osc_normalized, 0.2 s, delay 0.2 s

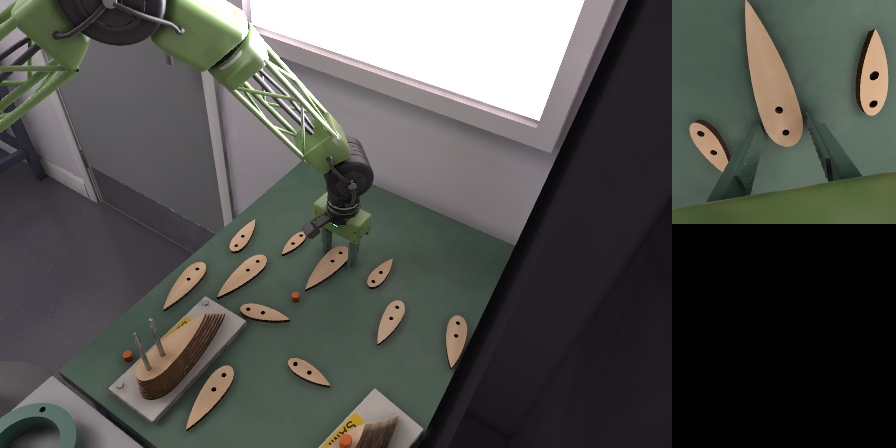R 938 97 4, 0 0 -100, -75 66 0, 54. Camera 816 -636 827, 11 71 -70, 99 -11 4

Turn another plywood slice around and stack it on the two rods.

[0.000, 0.000, 0.000, 0.000, 0.000, 0.000, 0.17]
